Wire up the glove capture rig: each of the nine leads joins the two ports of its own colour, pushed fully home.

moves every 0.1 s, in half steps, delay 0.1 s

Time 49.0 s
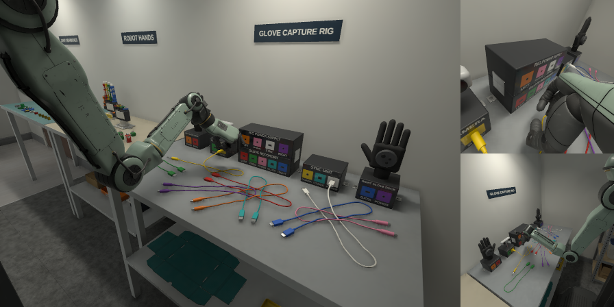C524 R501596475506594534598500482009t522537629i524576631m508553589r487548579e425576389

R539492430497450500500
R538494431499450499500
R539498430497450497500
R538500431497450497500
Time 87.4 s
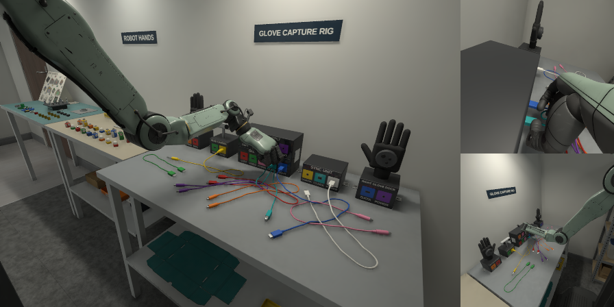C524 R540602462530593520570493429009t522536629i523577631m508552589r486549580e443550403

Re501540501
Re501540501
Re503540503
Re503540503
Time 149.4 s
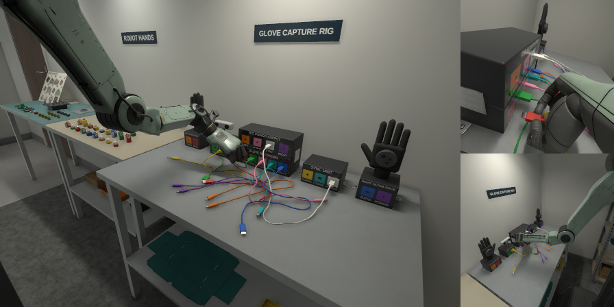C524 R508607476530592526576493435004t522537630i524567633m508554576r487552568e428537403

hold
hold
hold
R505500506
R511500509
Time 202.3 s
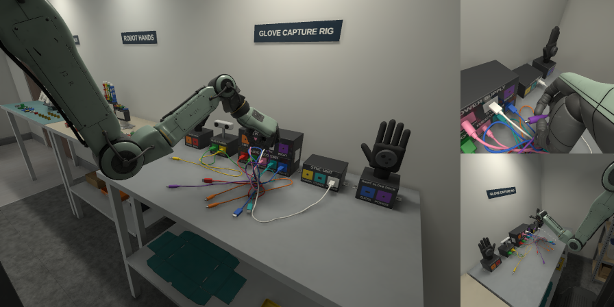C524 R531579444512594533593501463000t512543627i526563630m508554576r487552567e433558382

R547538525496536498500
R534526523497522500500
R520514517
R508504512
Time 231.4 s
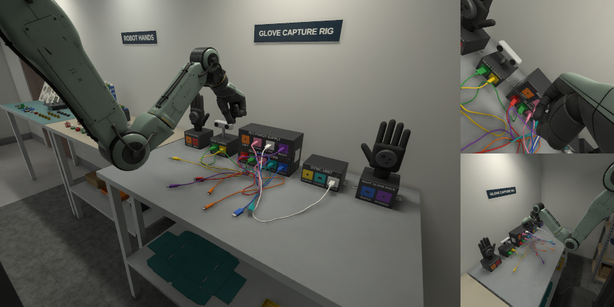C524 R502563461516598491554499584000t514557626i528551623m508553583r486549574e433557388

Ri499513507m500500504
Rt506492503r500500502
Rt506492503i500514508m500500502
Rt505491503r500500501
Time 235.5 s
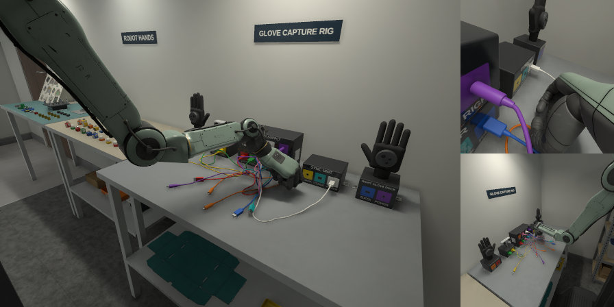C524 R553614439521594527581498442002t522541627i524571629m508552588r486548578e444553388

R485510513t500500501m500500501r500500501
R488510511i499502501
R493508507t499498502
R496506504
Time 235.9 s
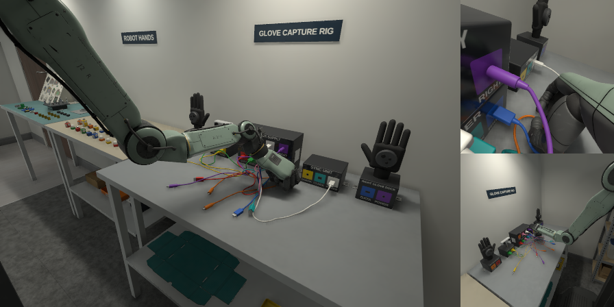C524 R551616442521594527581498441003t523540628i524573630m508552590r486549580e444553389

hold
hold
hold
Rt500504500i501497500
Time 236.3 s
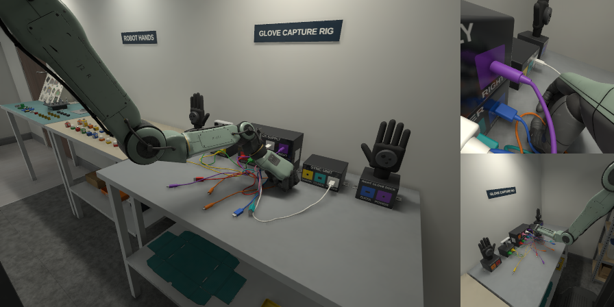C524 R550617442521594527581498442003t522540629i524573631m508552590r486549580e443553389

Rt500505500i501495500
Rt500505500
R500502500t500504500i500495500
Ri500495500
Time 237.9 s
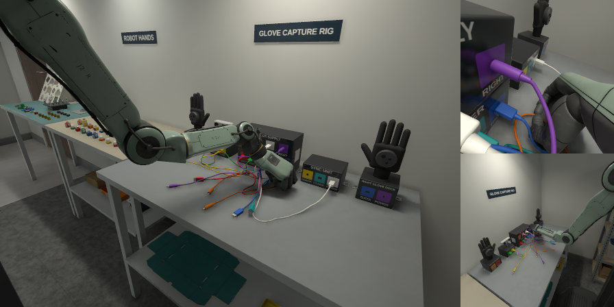C524 R550617442521594527581498442000t523547629i526563631m508552583r486549575e443553389

R501500499m500500496r500501497
R504496496m500500496r500501497
R509490492m500501497r500501497
R515484487t500507496i500493496r500501497
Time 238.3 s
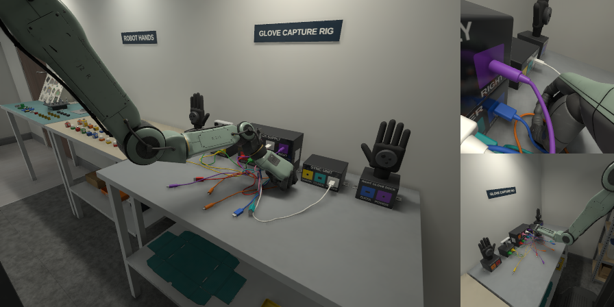C524 R550617442521594527581498442000t523547629i526563631m508552578r486550571e443553389

R524480476t500504498i500495498m500502498r500501498
R532478463i500496498m500501500
R536478457m500500501r500500501
R539478451m500499502
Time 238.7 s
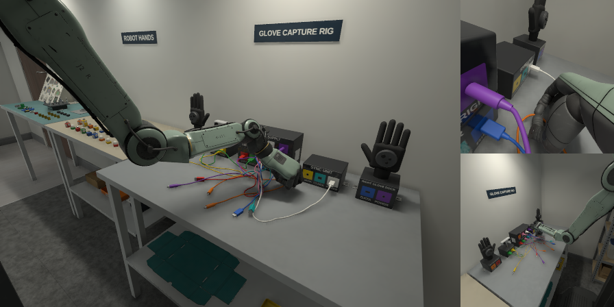C524 R555613436521594527581498442000t522547629i525563631m508554576r486551568e445553387

R541480447
R541482444m500500501r500500501
R541482444
R543482446
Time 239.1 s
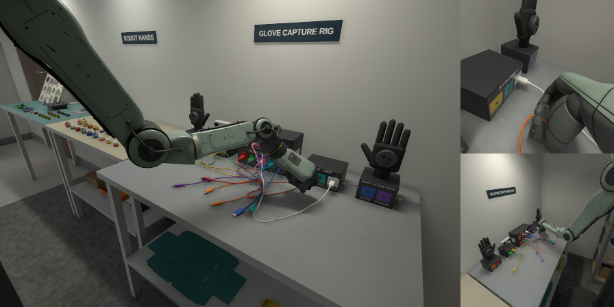C524 R564608425521594527581498442000t522547629i525564631m508553578r486551569e449552383

R541482447
R541482447
R538484447499502499500
R534486454
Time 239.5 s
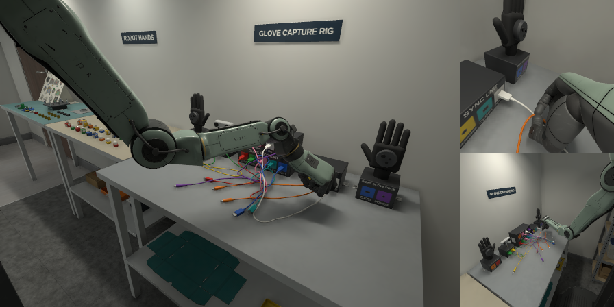C524 R573604413521594527581498442000t522547629i525564631m508553578r486551570e454550380

R526488466
R517490477m500500501
R509496486
hold
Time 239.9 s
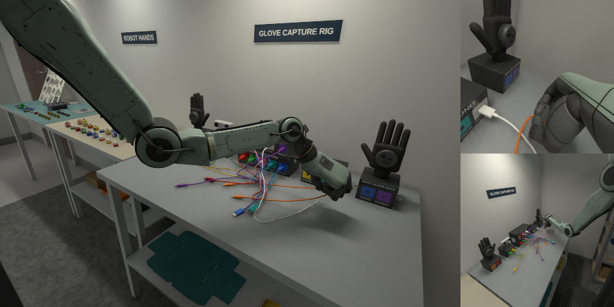C524 R579602405522594527581498441000t522547629i525564631m508553578r486551570e458549378

hold
hold
hold
R503498495
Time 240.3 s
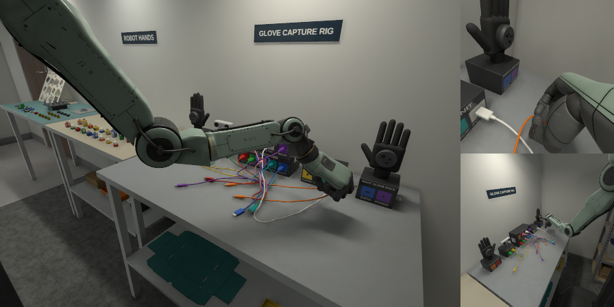C524 R580602404522594526581498441000t522547629i525564631m508553579r486551570e458549377

R508496490501500501500
R512494484
R518490475
R523488469
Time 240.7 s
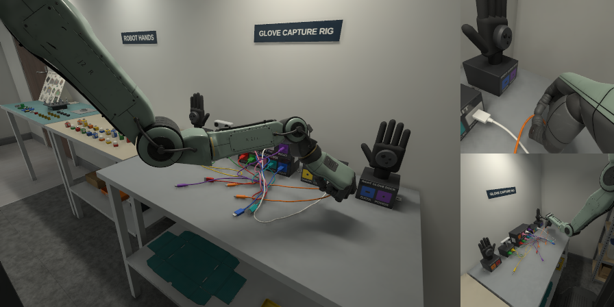C524 R581601403521594527581498441000t522547629i525564631m508553579r486551570e459548377

R524488467
R525488464
R527486465
R527486465
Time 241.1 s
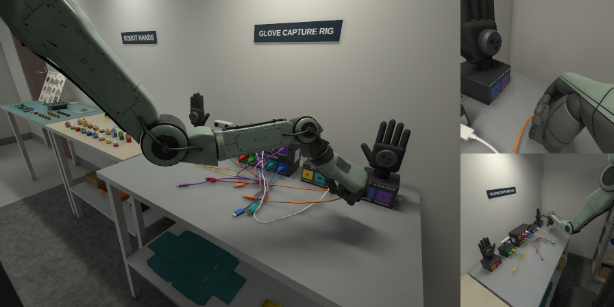C524 R586598395521594527581499441000t522547629i525564631m508553579r486551570e463546375

R527486465
R526486466
R525486464
R526486463
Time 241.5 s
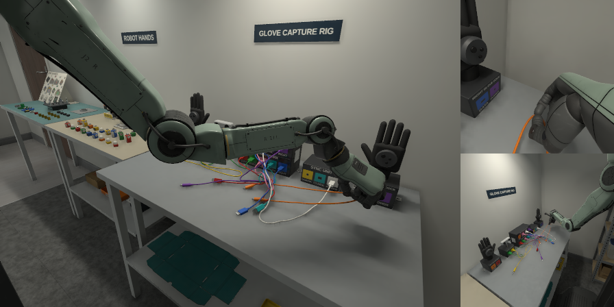C524 R592596388521594527581499441000t522546629i525564631m508553579r486551570e468543372

R525486464
R521488470
R520490474
R515492481
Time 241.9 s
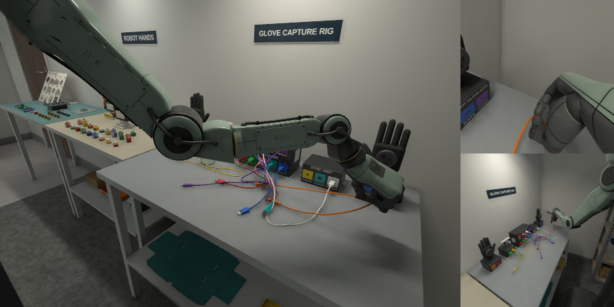C524 R598593380521594527581499441000t522546629i525564631m508553579r486551570e473539369

R511494488
hold
R500500497
hold
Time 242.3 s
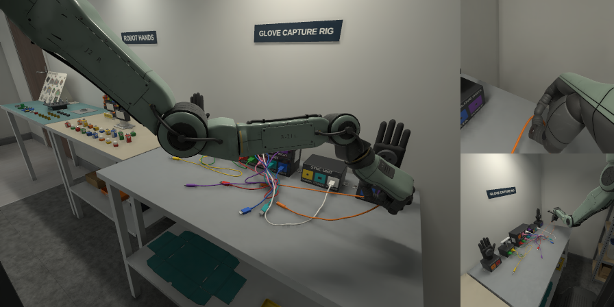C524 R600592377521594527581499441000t522546629i525564631m508553579r486551570e475538368

hold
hold
R501496499
R503492497
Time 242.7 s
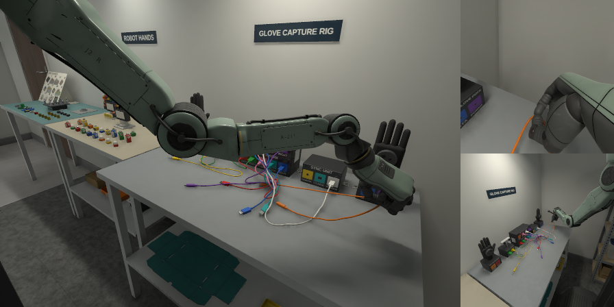C524 R600592377521594527581498441000t522546629i525564631m508553579r486551570e475538368

R507486493i501495497
R509482489
R511476488m500500499
R512472486
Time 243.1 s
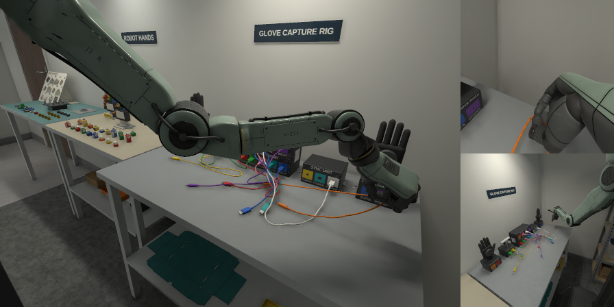C524 R601589376521594527581499441000t522546629i525563631m508553579r486551570e476537367

R514470485r500500499
R512472484t501506497i501494497m500500498
R512472484t501507496i501493496r500501498
R512472484t501508496m500501498
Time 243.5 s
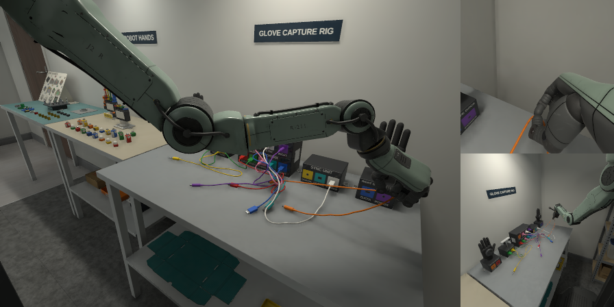C524 R604583373521594527581498441000t522546629i525563631m508553577r486551569e479535366

R511474485t501509495i502492495
R511478488
R508484490
R505490493
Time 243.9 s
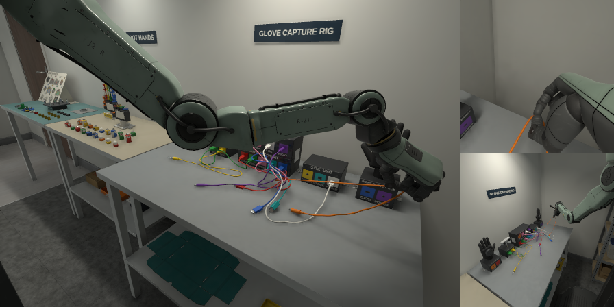C524 R606577370521594527581498441000t523546629i526562631m508554576r486552568e481532365

hold
hold
hold
hold
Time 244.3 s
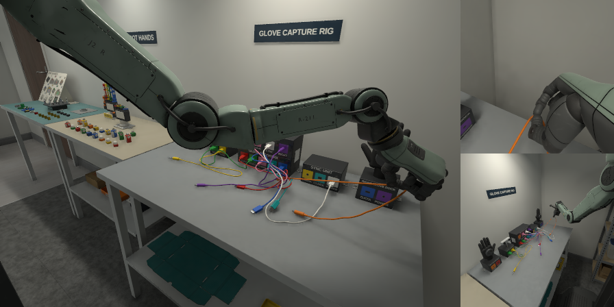C524 R606577370521594527581498441000t523546629i527562631m508554576r486552568e482532365

hold
R502500496
hold
R500500494
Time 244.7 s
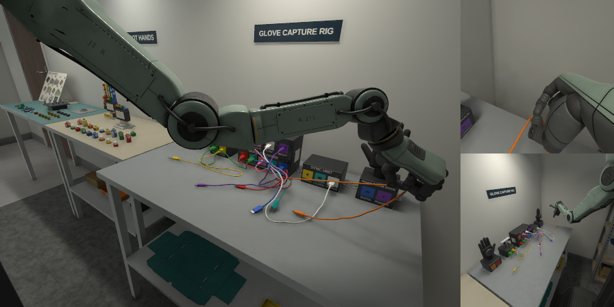C524 R607577370521594527581498441000t523546629i527562631m508554576r486552568e482532365

R500502492
R499502490i500493495
R501502489
R501504489
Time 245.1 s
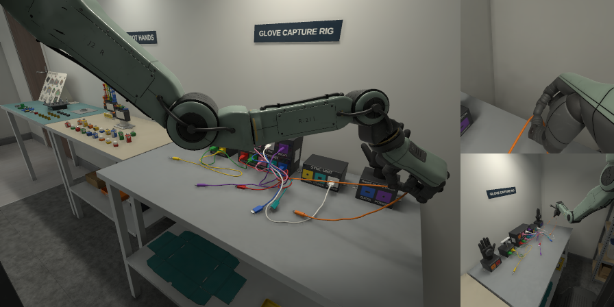C524 R606577368521594527581498441000t523546629i526562631m508554576r486552568e481532364

R501504489
R501504489
R499504490
R499504490
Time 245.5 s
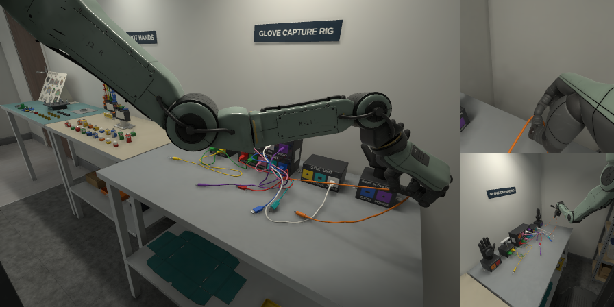C524 R606578366521594527581499441000t522546629i525562631m508554576r486552568e481532363

R501504489
R499504487
R499504487
R499506490t500506497i501495497
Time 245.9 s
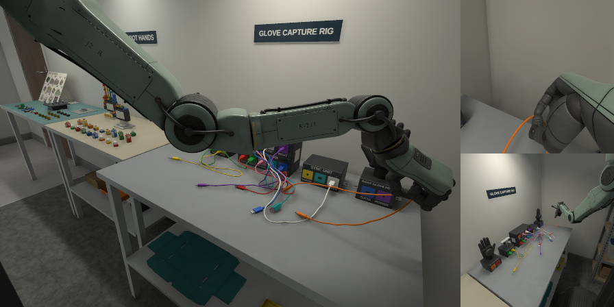C524 R606579364522594527581498441000t522546629i525562631m508554576r486552568e481532362

R499504490t500504498i501497498
R498504491m500499501r500499501
R498506491m500499502
R499506490r500499502
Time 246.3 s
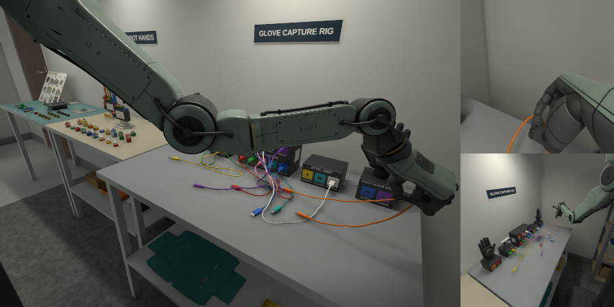C524 R606580362521594527581499441000t523546629i525563631m508554576r486551568e481533361

R499504490m500500502
R499504493
R498504491
R499504490
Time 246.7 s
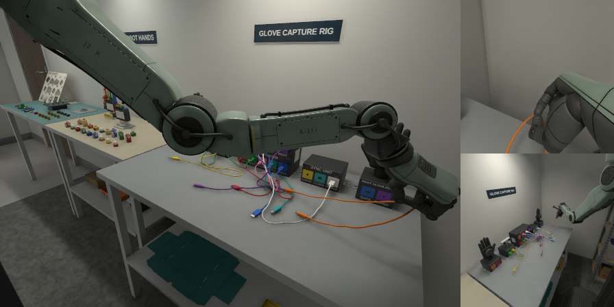C524 R606581360521594527581499441000t523546629i526563631m508553578r486551570e481533360

R499504490
R499504490
R499506490
R498504491
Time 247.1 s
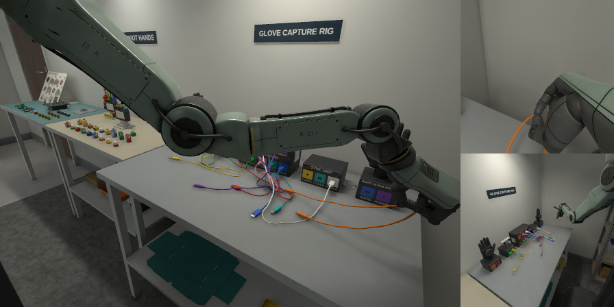C524 R606583357521594527581499441000t523546629i526563631m508553578r486551570e481533359

R498504491
R499504490
R499504493
R500502494
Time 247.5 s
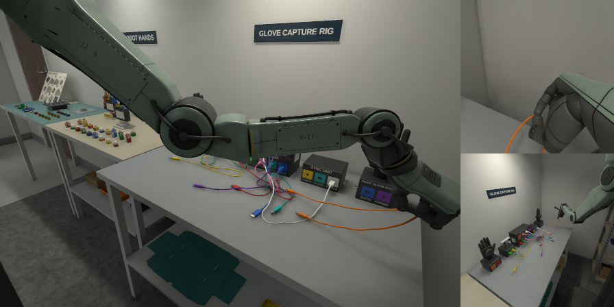C524 R605584355521594527581499441000t523546629i526563631m508553578r486551570e480533358

hold
R499500499
R499500499
hold
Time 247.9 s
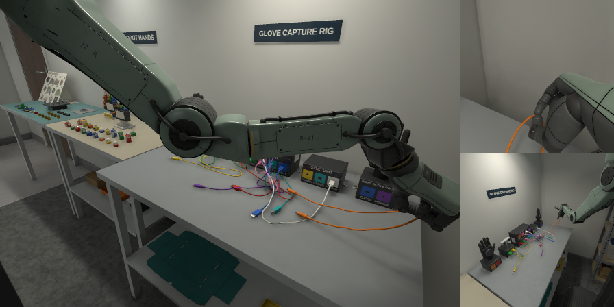C524 R605584355521594527581499441000t523546629i526563631m508553578r486551570e480533358

hold
hold
hold
hold
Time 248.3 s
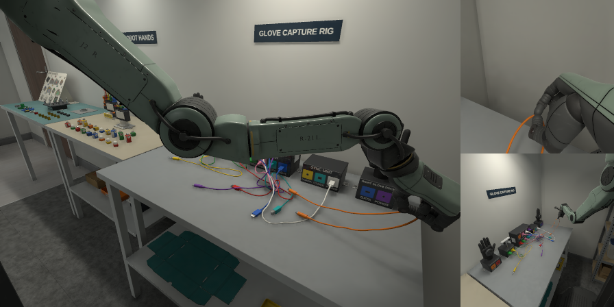C524 R605584355521594527581499441000t523546629i526563631m508553578r486551570e480533358

hold
hold
hold
hold
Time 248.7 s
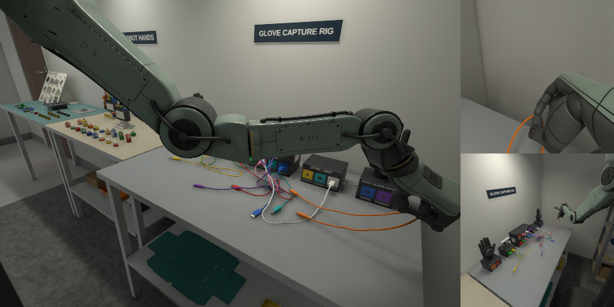C524 R605584355521594527581499441000t523546629i526563631m508553578r486551570e480533358

hold
hold
hold
hold
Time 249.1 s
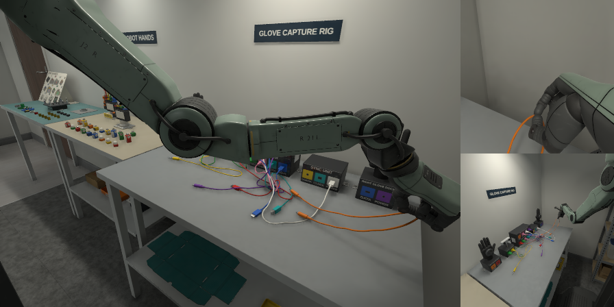C524 R605584355521594527581499441000t523546629i526563631m508553578r486551570e480533358

hold
hold
hold
hold
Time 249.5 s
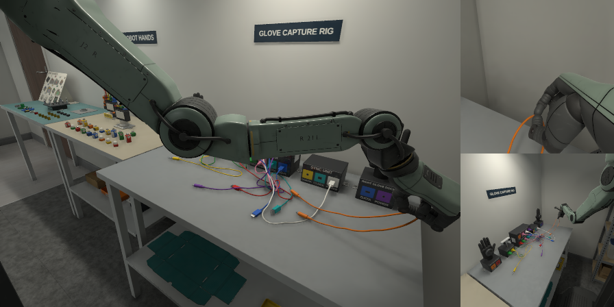C524 R605584355521594527581499441000t523546629i526563631m508553578r486551570e480533358

hold
hold
hold
R497486497
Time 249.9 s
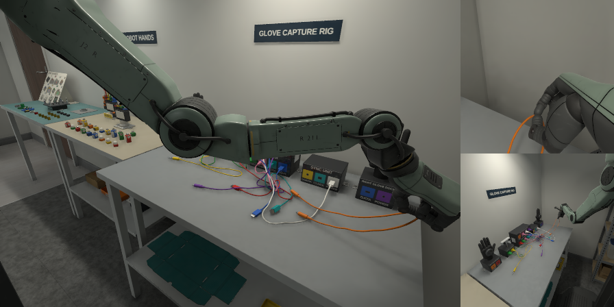C524 R605584355521594527581499441000t523546629i526563631m508553578r486551570e480533358

R495472494499500499500
R492450488500500497500
R488430484500500497500
R485410481500500497500t500505498i500496498
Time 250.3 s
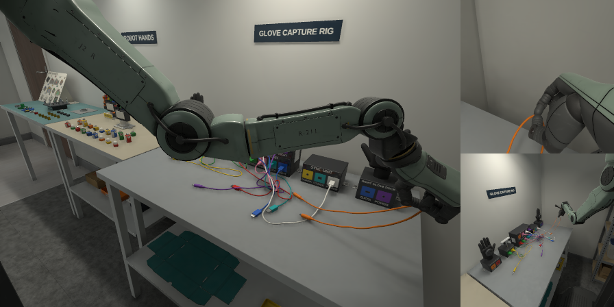C524 R604576353523594527581497441000t523546629i526563631m508553578r486551570e479534357

R483400478500500497500t500506497i500495497m500500499
R481398479500498494500i501494497m500500498r500501499
R481400482500498494500t501507497r500501498
R479404489500500494500t501508496i502493496
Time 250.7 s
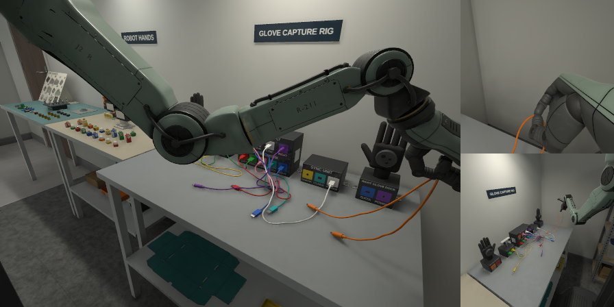C524 R600554348527593527581494441000t522546629i525563631m508554577r486551569e478535355

R478406496500500492500i502492496
R476412500500500492500t501508496m500501499
R476414503500500492500
R476416506500498492500
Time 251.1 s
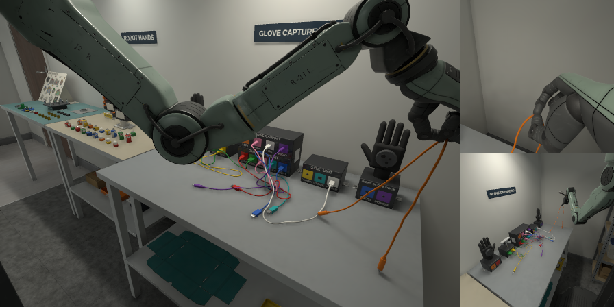C524 R595534347533591527580489441000t523547629i527563631m508554576r486552568e478535354

R476420506500498492500
R473436506500500492500
R473458506500502494500
R471494507500504500500
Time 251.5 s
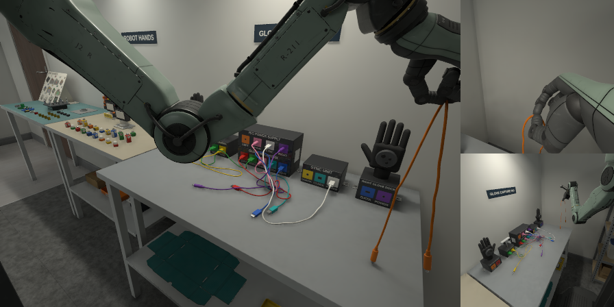C524 R590519348539588527579483441000t523546629i527563631m508554576r486552568e479534354

R471522510501504504500t500508496i499493496
R471550510501506507500t500507496i499494496
R470566508502508509500t499504498i499496498
R467572508501508510500m500499501r500500501
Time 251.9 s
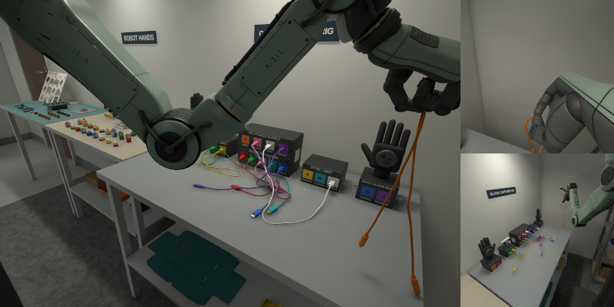C524 R583526350537589526577486437000t522547629i525563631m508554576r486552568e475538356

R466574509501506510500m500499502
R464578511501506507500r500499502
R463580509501508507500m500500502
R457582509500508508500
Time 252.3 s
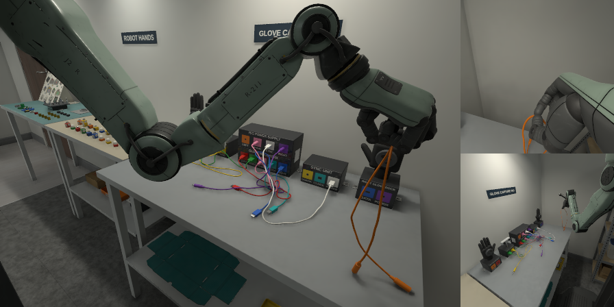C524 R575543352533591525574491433000t522546629i525563631m508553577r486551569e465546358

R457584509498506507500
R458586511500506506500
R457586509501508507500
R457584509500508506500
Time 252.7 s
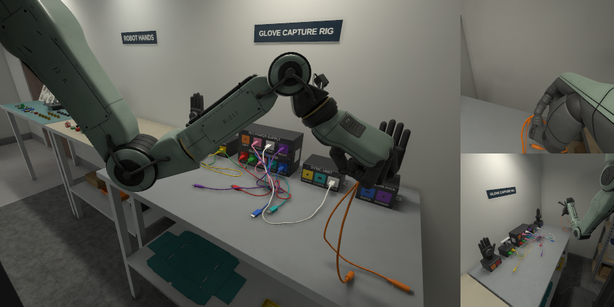C524 R566562354530593523570495429000t522546629i525563631m508554578r486551570e452553360

R457582509501506504500
R456578510501506504500
R456574510
R458570511500504503500
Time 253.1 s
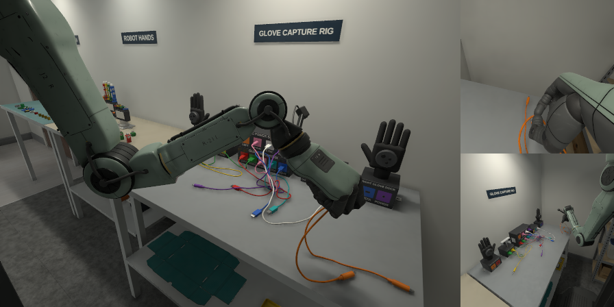C524 R556580356527594522567498426000t522546629i525563631m508554578r486551570e438559362

R457568509
R456564510500504500500
R456564510500504500500
R457562509500504500500
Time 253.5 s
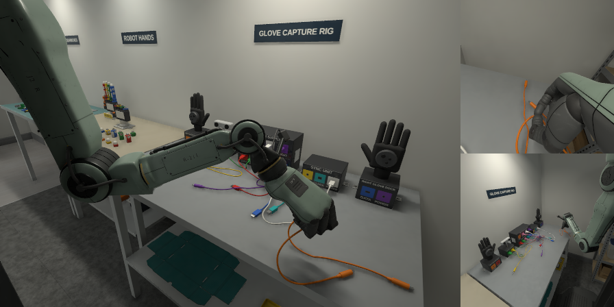C524 R546595358527594521565498424000t522546629i525563632m508554578r486551570e426562362

R460560509
R466556509500502500500
R471550507
R477540504
